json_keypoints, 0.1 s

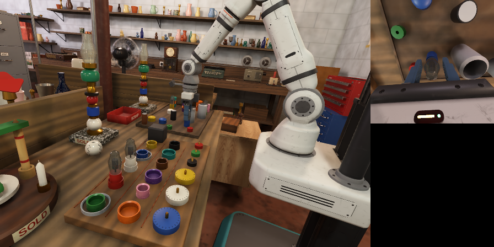R 499 -47 60, 0 0 -100, 18 -98 0, 43. Camera 167 747 340, 37 -86 -35, -90 -42 9
{"arm": {"points": [499.3, -47.1, 180.3, 493.0, -15.8, 60.3, 504.6, -78.1, 60.2]}}

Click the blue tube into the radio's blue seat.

{"arm": {"points": [499.3, -46.9, 170.0, 493.1, -15.8, 50.0, 504.7, -78.0, 50.0]}}
